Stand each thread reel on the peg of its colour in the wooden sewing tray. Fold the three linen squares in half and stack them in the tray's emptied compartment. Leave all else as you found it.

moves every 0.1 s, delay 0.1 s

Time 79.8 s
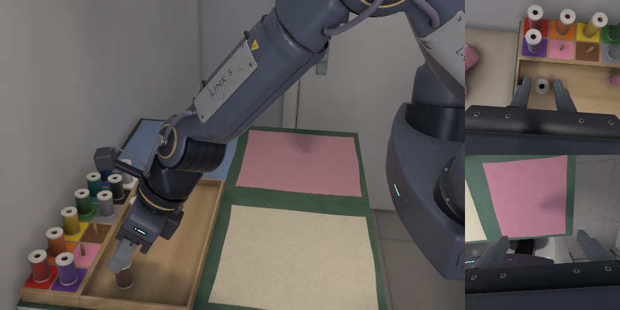C530 R546591498500600500513500599110e610491518 L459630393450587507514500599036e534518369

L501515501
L501508501
hold
L501499499
hold
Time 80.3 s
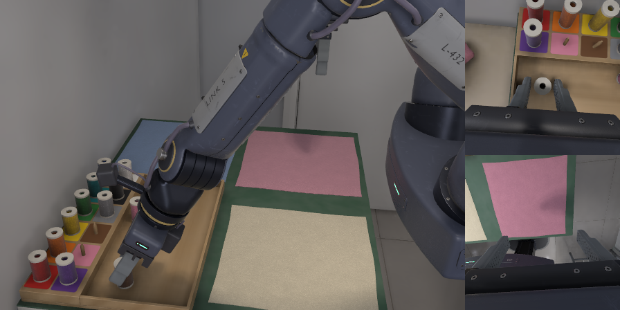C530 R546591498500600500513500599110e610490518 L459635393450587507513500599036e530520375

L501499500500500500497
hold
hold
hold
L501500500500500500497
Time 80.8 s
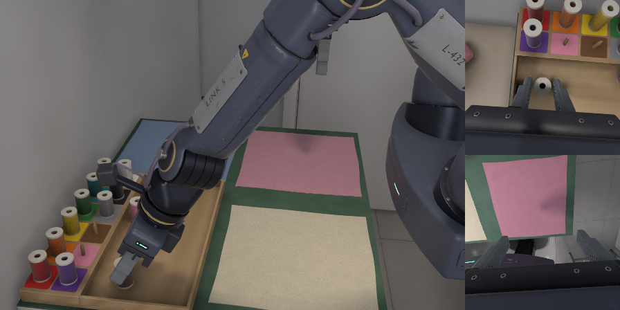C530 R547591498500600500513500599110e610490518 L459635393450587507513500599033e530520374

hold
L501499499500500500497
hold
L501499500500500500497
hold
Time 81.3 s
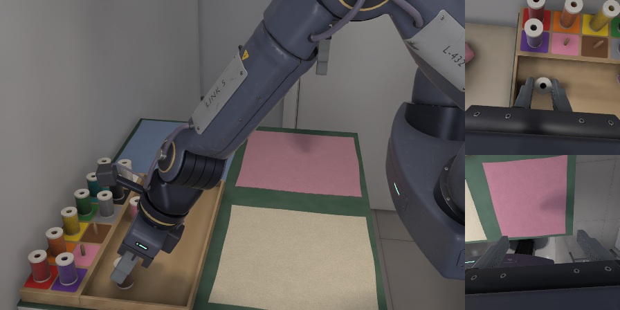C530 R547591498500600500513500599110e610490518 L459635392451587507513500599025e530520374

L501500500500500500497
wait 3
L501486500
L501472500
L501464500
L500467503
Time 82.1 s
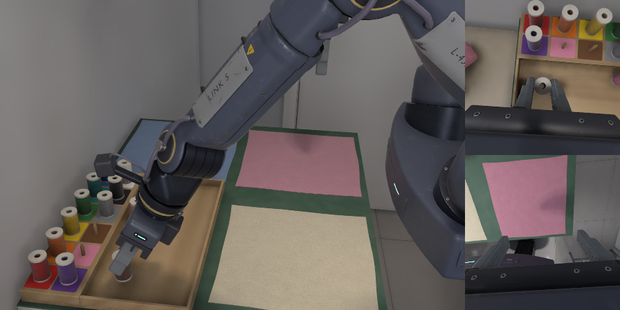C530 R546591498500600500513500599110e610490518 L459630393451587506513500599025e533518369

L492474514
L483483527
L477492537
L474497541
L474501542
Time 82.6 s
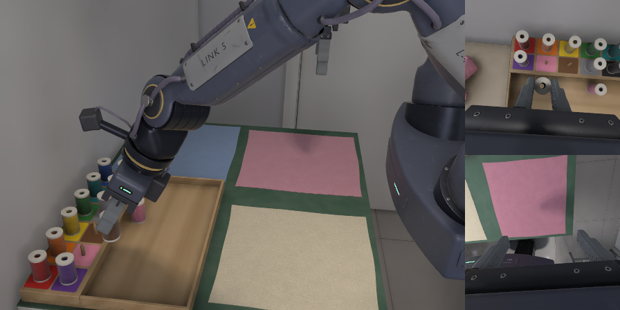C530 R546591498500600500513500599110e610490518 L453619402451587507513500599025e534517369

L477504538
L486510524
L494515510
L499511500
L501504500
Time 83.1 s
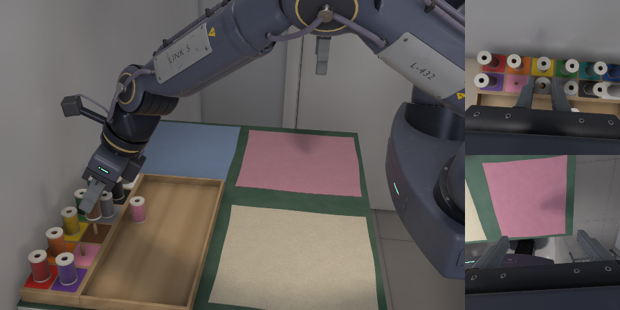C530 R546591498500600500513500599110e610490518 L443623418451587506513500599025e525526380

Le499503497
hold
hold
L501503499
L501508499
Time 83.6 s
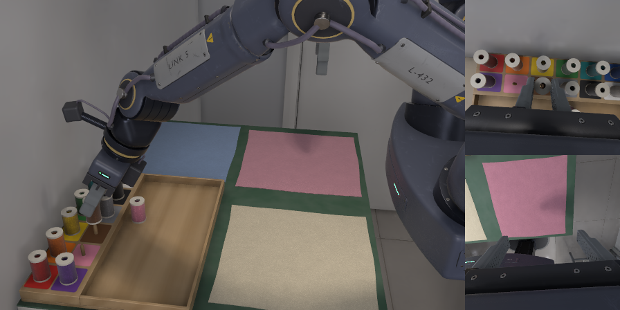C530 R547591498500600500513500599110e610491518 L443624418451587507514500599025e525527379

L501511500
L501511500
L501511500
L501510500
L501505500
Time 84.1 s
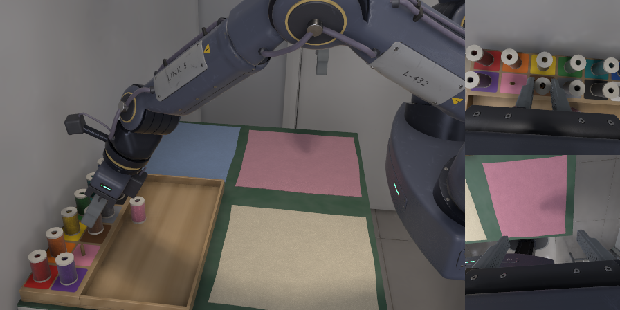C530 R547591498500600500513500599110e610491518 L443630418451587507514500599025e523529381

hold
hold
L501500500500500500511
hold
hold
hold
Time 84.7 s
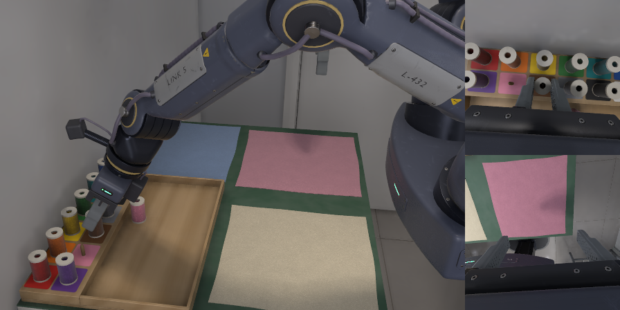C530 R547591498500600500513500599110e610491518 L443631418451587507513500599029e523530381

hold
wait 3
L501487499
L502476501
L511476510
L523484521
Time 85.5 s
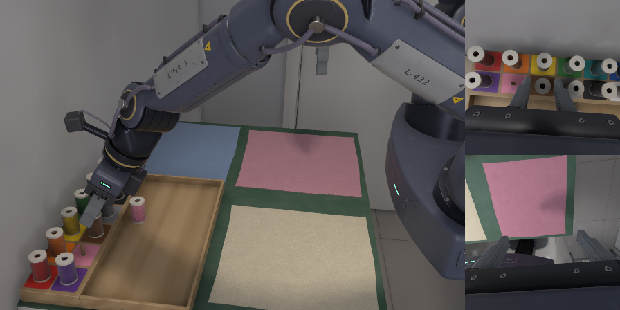C530 R546591498500600500513500599110e610491518 L443627418451587507513500599036e524528380

L531493530
L533501532
L526510523e504494524
L516517513e498503518
L507520505e495508513
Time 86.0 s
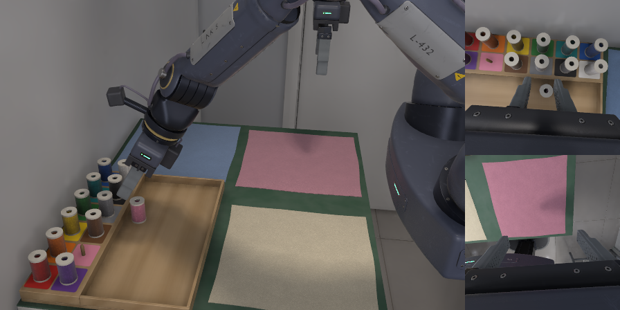C530 R547591498500600500513500599110e610490518 L457625431450587507514500599036e529519391

L502519502e494510511
L501517500e494510510
L501514499e495508508
L501509499e497506505
Le499503502
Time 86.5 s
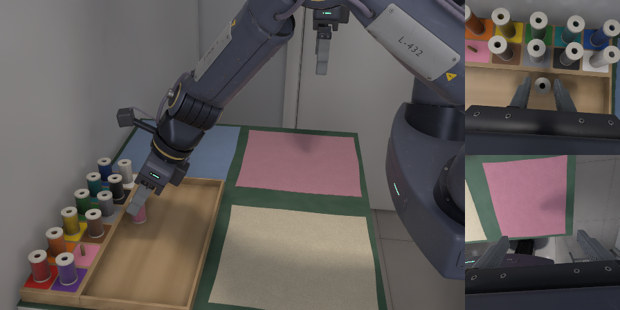C530 R547591498500600500513500599110e610490518 L458635433451587506513500599036e526523397

hold
hold
L501499500500500500497
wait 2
L501500499
hold
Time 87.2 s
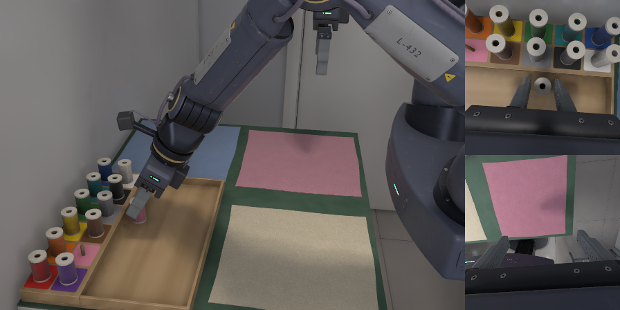C530 R547591498500600500513500599110e610491518 L458635433451587507513500599036e526524398

hold
L501499500500500500497
hold
L501499500500500501497
hold
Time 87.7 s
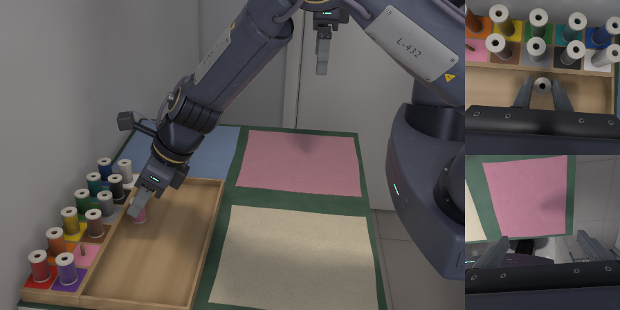C530 R547591498500600500513500599110e610491518 L458635433450587506513500599027e526524398

L501499500500500500497
hold
L501500499500500500497
hold
hold
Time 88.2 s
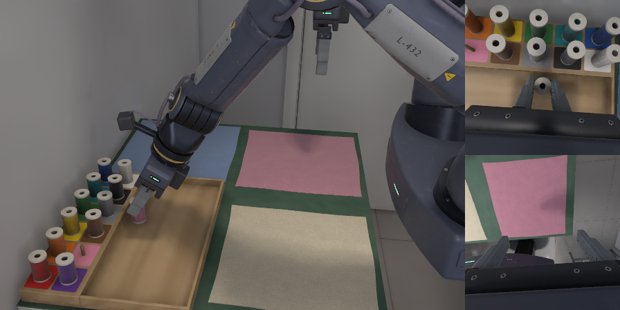C530 R547591498500600500513500599110e610491518 L458635433450587506514500599025e526524398

hold
hold
L501486499
L501472499
L501465500
L500466498
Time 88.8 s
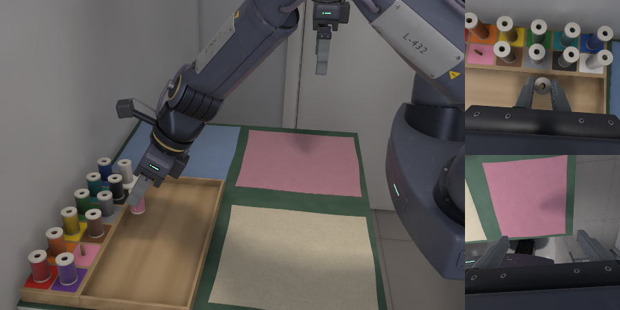C530 R547591498500600500513500599110e610491518 L458628433450587506514500599025e528521396

L495472490
L488477480
L482488470
L477495462
L476499458e493514467
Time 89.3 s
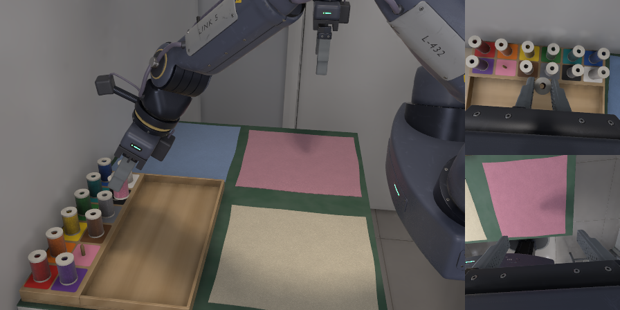C530 R547591498500600500513500599110e610491518 L452617423451587506514501599025e531517384

L476500459
L479504463
L484509472
L491515484
L497518494
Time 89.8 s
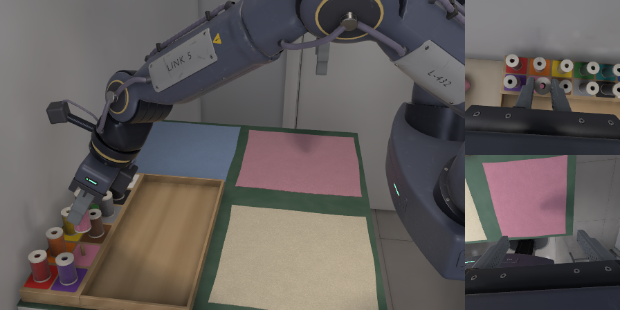C530 R547591498500600500513500599110e610491518 L441620404451587506513500599025e528524370

L501512500
L501503500
hold
hold
L501504500
L501509500
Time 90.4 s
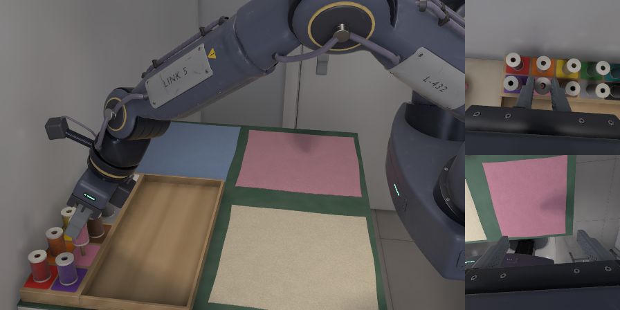C530 R547591498500600500513500599110e610491518 L441624404450587506514500599025e526527371

L501511500
L501510500
L501510500
L501510500
L501506500
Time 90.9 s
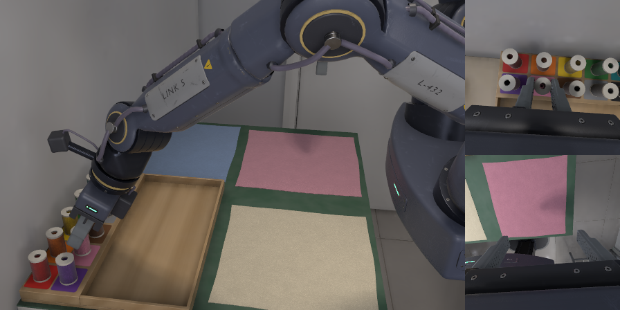C530 R547591498500600500513500599110e610491518 L441630404451587506514500599025e524530372

hold
hold
L501500500500500500511
hold
hold
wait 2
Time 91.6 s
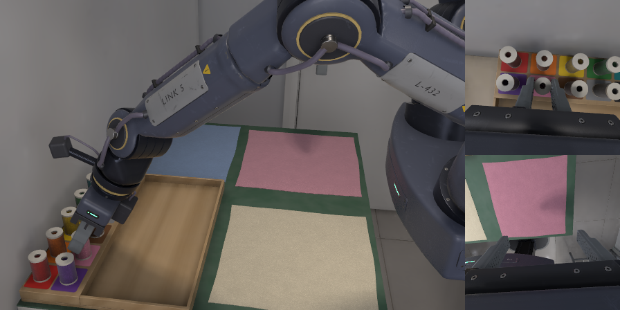C530 R547591498500600500513500599110e610491518 L441631404450587506514500599028e524530373

L501499500
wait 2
L501487500
R501500499 L501476500
R501501497500498500500 L505472499500502500500
R499504493500495500493 L511477498499505499500
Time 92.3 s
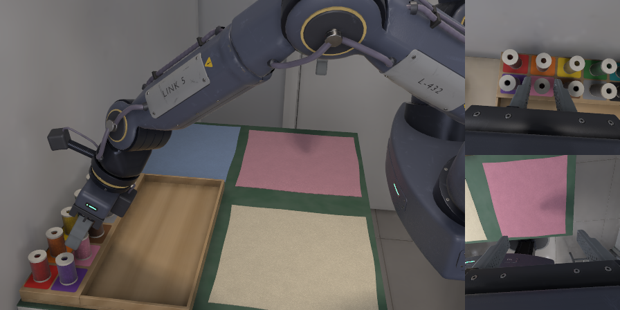C530 R546591498500600500513500599110e610491518 L441627404450587506513500599036e525528372

R497508484500490500500 L520487497497510498500
R495512477500485500488 L529496496495515496503
R495514474500482501500 L533502495495517496500e511496478
R495514473500482501496 L534503494495517496500
R495514474500482500500 L534503494495517496500
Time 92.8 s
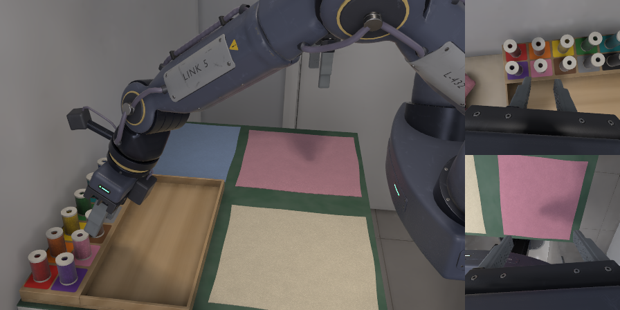C530 R544596489500600500492500600098e601490515 L452621403456589511533505594036e532522363

R495513475499483500494 L533502495495517496500
R495514475499483500500 L533503495495517496500
R495514474500482501495 L534503495495517496503
R494514474500482501500 L534503495494517495500
R494513474500482500495 L535503495494518495500
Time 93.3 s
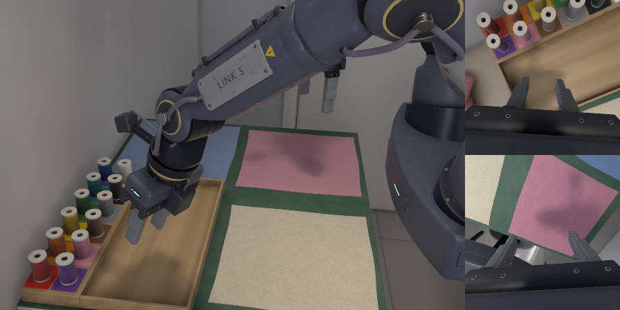C530 R541604475500600500461500592083e587491509 L470623400467593514562510578042e539519355

R494514473499482500500 L535503495495518496500
R495514473499482500495 L535503493495517496500
R495515474500482500500 L535502494495518496500
R495514475500483500495 L534502495495517496503e510498490
R495513475500483501500 L533502494495517496500
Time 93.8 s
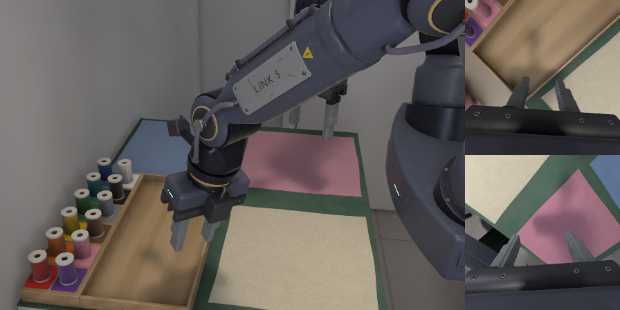C530 R538613459501600500430500571068e570496499 L490625396480597514586511550042e546516349

R495513475499483501495 L532502494495516496505
R495514475499483500500 L534503494494517496500
R495514476500483500495 L533503494494517496506
R494514474500482500500 L535502494494518495500
R495514473500482500495 L535502494495517495500
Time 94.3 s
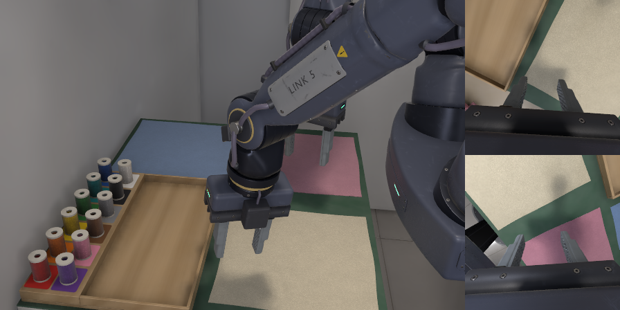C530 R535620447500600500413500549058e561502491 L505627393489599509597508523048e550514347

R495514475500482501500 L534502494495517496500
R495514476499483501497 L533503494495517496500
R496515480499486500500 L528506495495514497500
R497517485500489500500 L521510496496511497500
R498520491500493500500 L512516498e488511497
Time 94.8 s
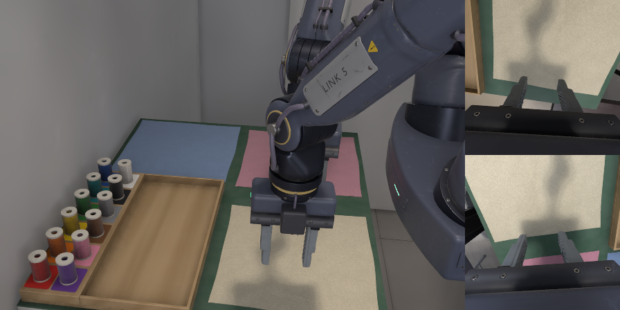C530 R532628434500600500402500519050e551510482 L522629390498600502600502492048e554511347

R500521497 L505520500
R501522500 L503522501500500500500
R501520501 L501519501
R501512501 L501512501
hold
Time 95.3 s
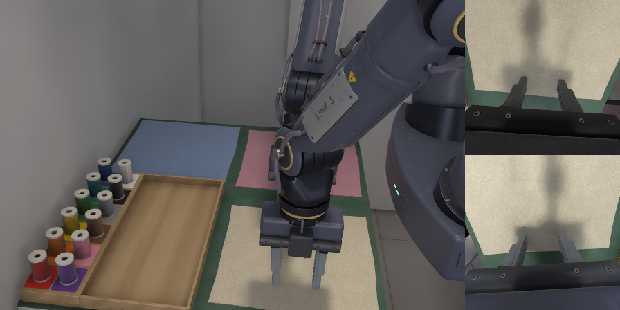C530 R531639431501600500401501513050e546517475 L525639389500600500599500486048e546518347

hold
hold
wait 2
L500499501
R501499502
hold
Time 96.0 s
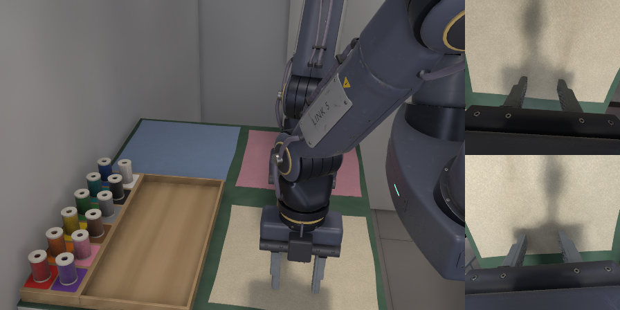C530 R531640431501600500401501513050e545518474 L525640389500600500599500487048e545519347

hold
hold
R501502501 L501502501
R501505501 L501504501
R501506500 L500505501
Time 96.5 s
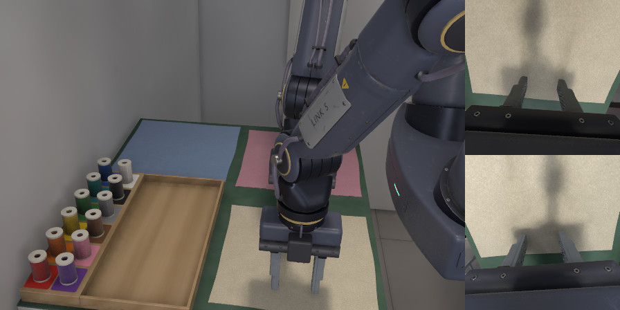C530 R531641432501600500401501513050e545518474 L525641389500600500599500487048e545519347

R500506500 L501506501
R500506501 L501506501
R501505501 L501505500
R502503501 L500503500
hold
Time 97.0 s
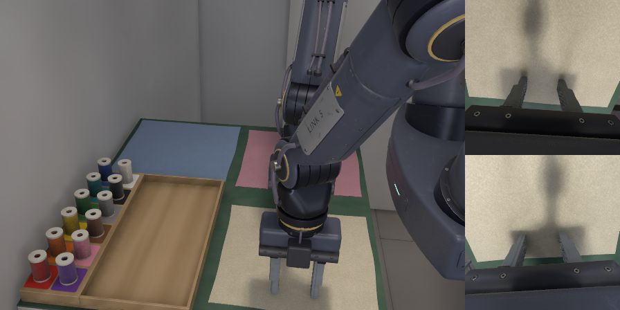C530 R531643432500600500401500513050e544519473 L525643390500600500599500486048e542521347

hold
R501503501500500500494 L500502500500500500497
R501502501500500500490 L500502500500500500490
L500502500500500500490
L500502500500500500490
R502502501
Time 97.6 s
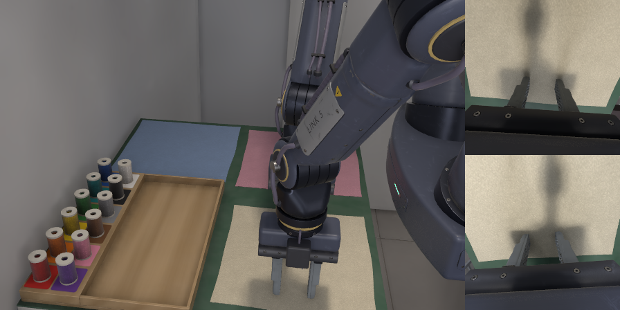C530 R531643432500600500401500513041e544519473 L525643390500600500599500486039e543521347

R502502501500500500495 L501502500500500500497
hold
hold
hold
R501502501500500500495 L501502500500500500494
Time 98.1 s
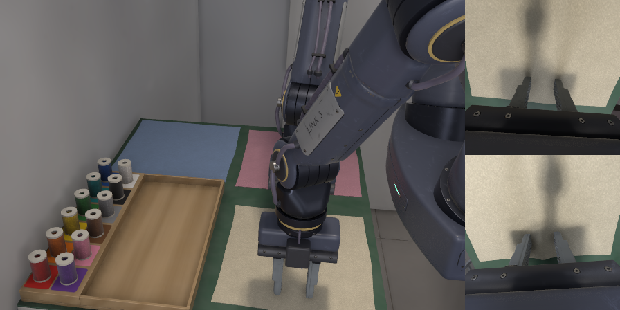C530 R531643431500600500401500513036e544519473 L525643390500600500599500486037e543521347

hold
R501502501500500500494 L502502500500500500495
hold
R501502501500500500495 L501502500500500500494
hold
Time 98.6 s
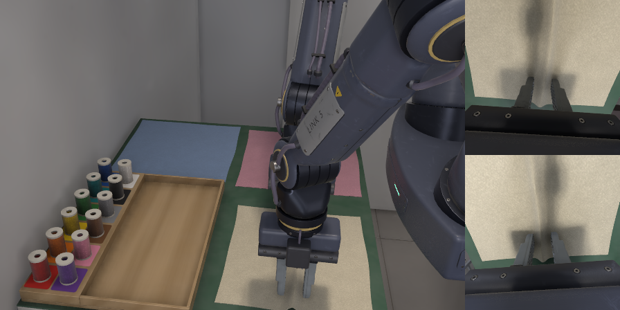C530 R531643431500600500401500513022e544519473 L525643390500600500599500486022e543521347

R502502501500500500495 L501502500500500500495
hold
hold
R501502501500500500495 L501502500500500500495
hold
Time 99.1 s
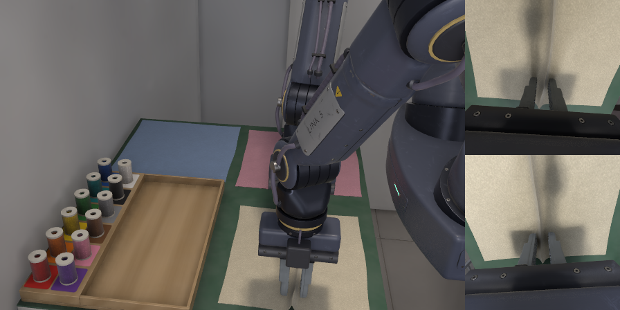C530 R531643431500600500401500513014e544519473 L525643390500600500599500486014e543521347

R501502501500501500493 L501502500500500500493
R501502501500501500493
R501502501500500500504 L501502500500499500504
hold
hold
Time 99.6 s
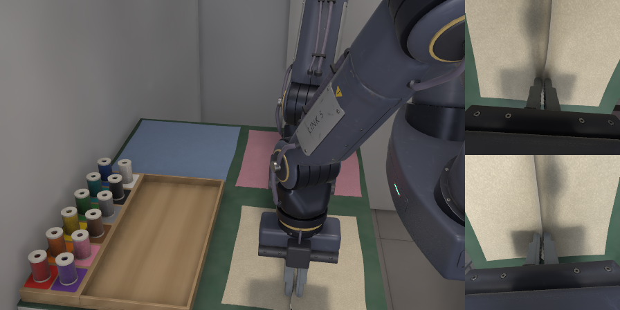C530 R531643431500600500401500514004e544519473 L525643390500600500599500487004e543521347

hold
R501499501 L501499501
hold
R501500500
hold
hold
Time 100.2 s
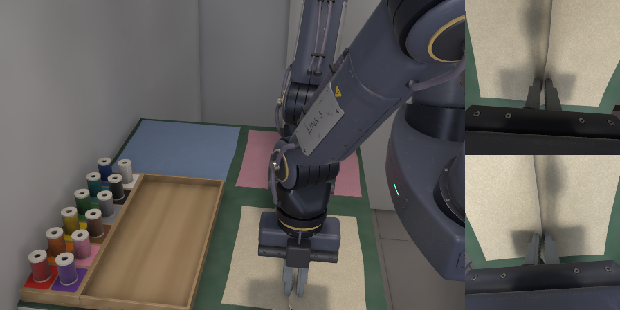C530 R531643431500600500401500514006e544519473 L525643390500600500599500487007e543521347

L501500500
R501500501500500500495 L501500500500500500493
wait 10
L501500501
hold
hold
R501492501 L501492501
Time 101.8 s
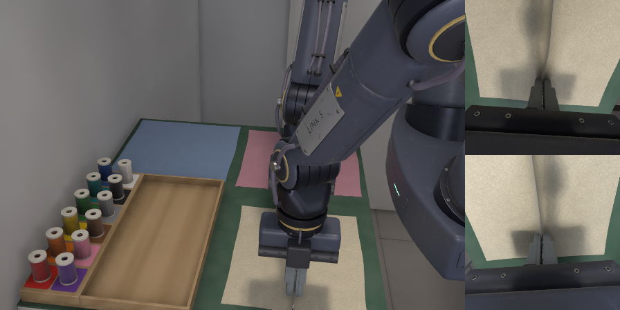C530 R531643431500600500401500514002e544519473 L525643390500600500599500487002e543521347

R501483501 L501483501
R501478501 L502478501
R501478501 L502478500
R501479500 L501479500
R501479501 L501479501
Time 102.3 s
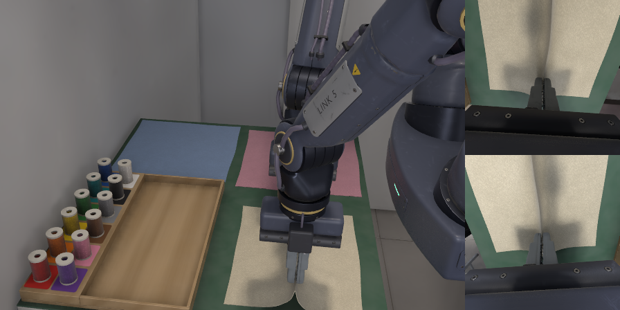C530 R531634432500600500401500514002e548513478 L525634389500600500599500487002e551514347

R501479501 L501479501
R501479501 L501479500
R501479501 L500479500
R500479501 L500479501
R497478501 L498478501
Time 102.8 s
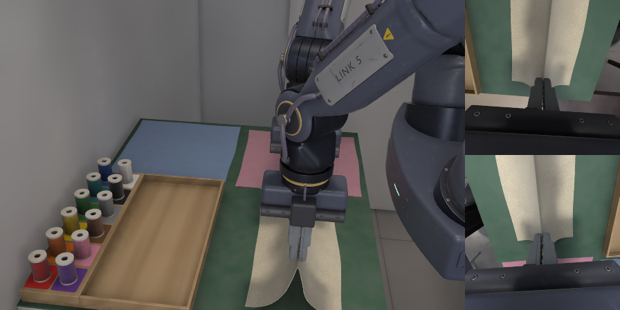C530 R531623432500600500401500513002e553508483 L525623389500600501599500487002e560507348

R496476501 L496476501
R494475502 L493475501
R491474503 L490474502
R486476503500500501500 L486476503
R481479504 L482479504499501501500
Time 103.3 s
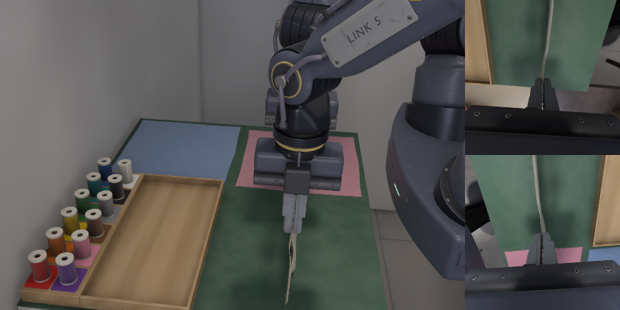C530 R528611432500600500401500513002e556505487 L522611390500600501599500487002e566503349

R475486506500500501500 L476486506
R470492507500500502500 L470492507500500502500e481511497
R467497507 L467497507
R467498507501500502500 L466498507500500503500
R466499508501500503500 L466499507500500503500
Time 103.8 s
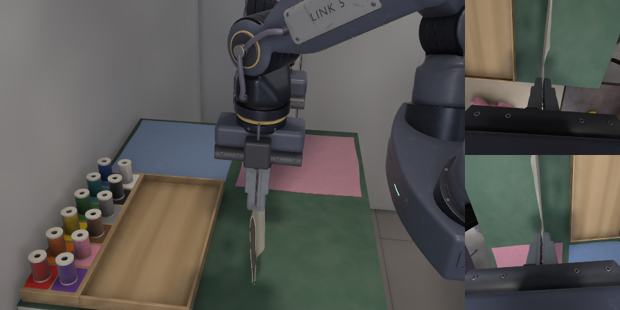C530 R512605435498600500401498513002e553508490 L506605393498600500599502486002e558507349

R466500508500500503500 L467499507500500503500
R466500508500500503500 L467499507500500503500
R467500508 L466499508500500503500
R467499507500500503500 L467499507500500503500
R468499507500500503500 L468500507
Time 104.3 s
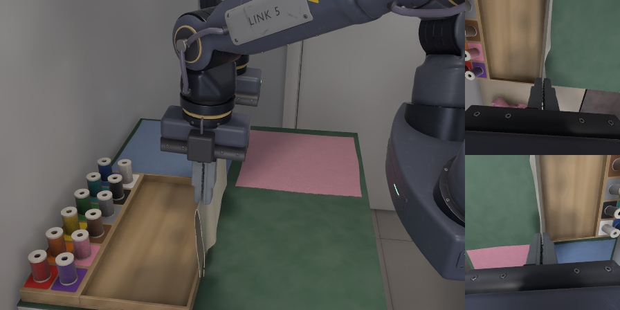C530 R495605438494600501401494513002e548513489 L489605396494600501599506486002e548513351

R470500507501500503500 L470500506501500503500
R474502506501500503500 L473501506501500503500e484514504
R477502504500500504500 L477501504500500504500e486513503
R478501504500500504500 L479502504500500504500
R480502504501500504500 L480502504500500504500
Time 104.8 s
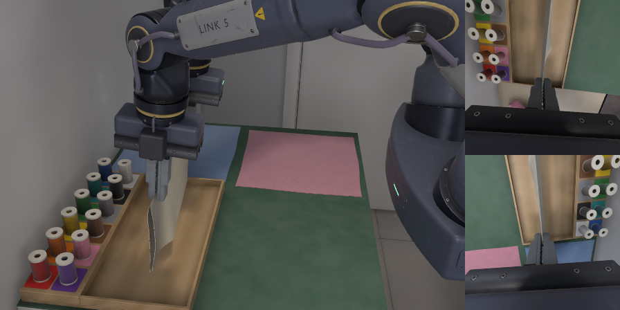C530 R478606441489599501402489513002e541520487 L472606399489599501598511486002e538521354

R481502504501500504500 L480502504500500504500
R481503504500500503500 L480502504501500504500
R481502504500500503500 L482502503501500504500
R489501502 L489501502
hold
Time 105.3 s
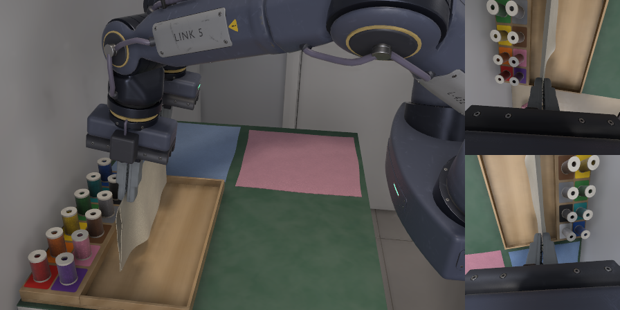C530 R467607442484599502402483513002e538525484 L462608400483598503598517486002e533525357

R501499501500500501500
hold
hold
hold
hold
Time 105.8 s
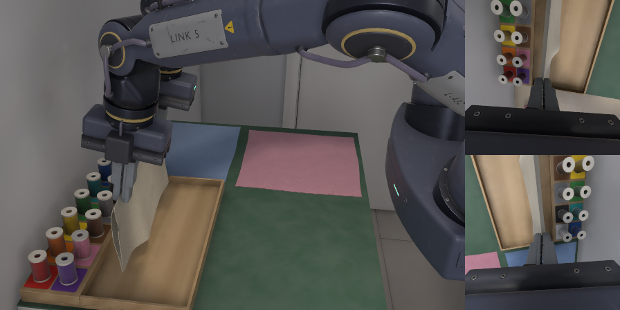C530 R467607442483598502402483513002e538525484 L461607400482598503597518486002e533525357

hold
hold
hold
hold
hold
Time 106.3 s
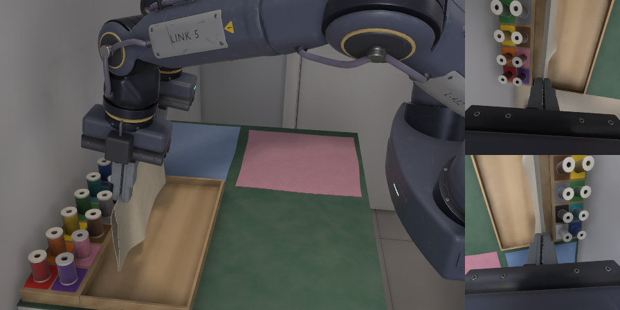C530 R467607442483598502402483513002e538525484 L461607400483598503597518486002e533525357

hold
hold
hold
hold
hold
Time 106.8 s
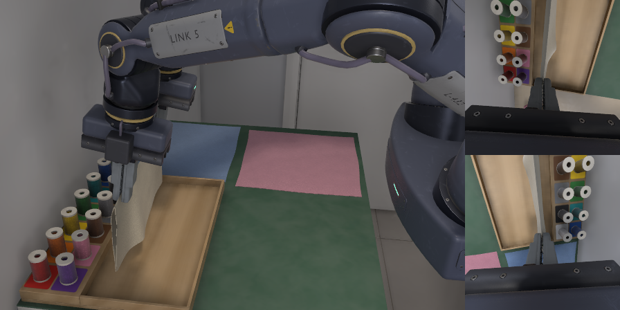C530 R467607442483598502402483513002e538525484 L461607400483598503597518486002e533525357

hold
hold
hold
hold
hold
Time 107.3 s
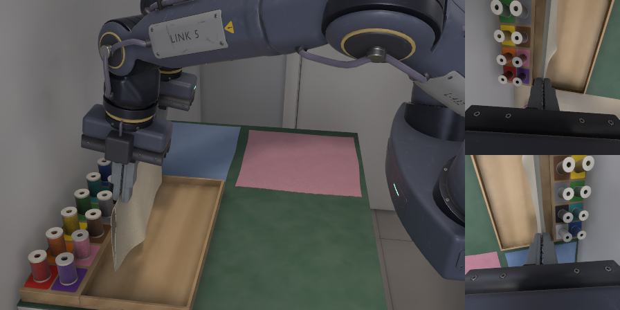C530 R467607442483598502402483513002e538525484 L461607400483598503597518486002e533525357

hold
hold
R496500502500500501500 L496500501500500501500
R491502502500500502500 L490501502500500502500
R488503503501500503500 L488502503500500503500
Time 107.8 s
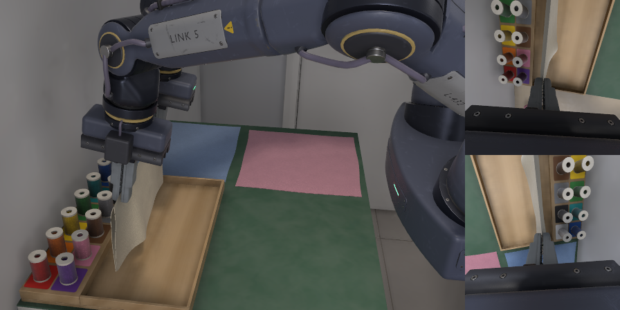C530 R466607443482598502402482513002e538526484 L461607400482598503597518486002e533525357

R487502503501500503500 L487502503500500503500
R489501503500500503500 L488502502500500503500
R489502503500500503500 L489502502500500503500
R490503503500500503500 L490503502500500503500
R492505502500500503500 L492504502500500503500
